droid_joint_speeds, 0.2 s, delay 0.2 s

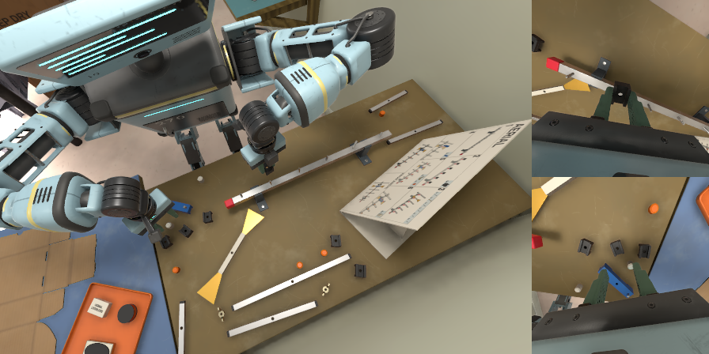R joints 135 36 -99 118 -80 85 -130, 427 -129 124, 0 -1 -100, 52 -86 1, 43. L joints 152 51 -111 134 -74 79 -83, 366 198 148, 1 -1 -100, -31 95 -1, 27. Torso joints 361. Base. Camera 692 155 779, -42 4 -91, 29 95 -9

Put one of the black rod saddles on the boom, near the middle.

[-0.14, -0.07, -0.07, -0.06, -0.15, -0.08, -0.14, 0.61, -0.12, 0.50, -0.04, -0.08, -0.25, 0.16, -0.86, 1.00, 0.000, 0.000, 0.000, 0.00]
